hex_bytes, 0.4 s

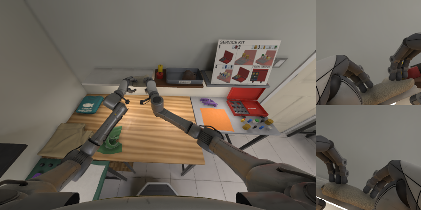R -93 494 632, -38 58 72, 2 -77 64, 43, tips 14 21 134, 25 81 136, 6 80 136, -11 82 131. L -169 492 634, 44 58 68, -3 77 -64, 46, tips 13 -19 134, 25 -81 135, 6 -81 135, -12 -82 132. Base. Head 0 48. Camera 836, 0 75 67, 100 0 0

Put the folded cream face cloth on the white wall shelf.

7EB81E82E7B27FD7DEB9680782980080079A8018007A78018017B28007F97F2837868801831A9D7FA7E28008008388007FF84B801801864801800800800800800
